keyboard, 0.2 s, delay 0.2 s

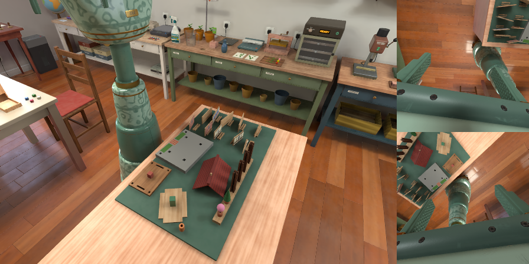R -246 79 483, -1 100 1, -86 0 -51, 110. L 222 118 1200, 0 100 0, -63 0 -78, 110. Base. Camera 710, 0 64 77, 100 -1 0

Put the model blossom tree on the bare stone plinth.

B 13 -32 5.0
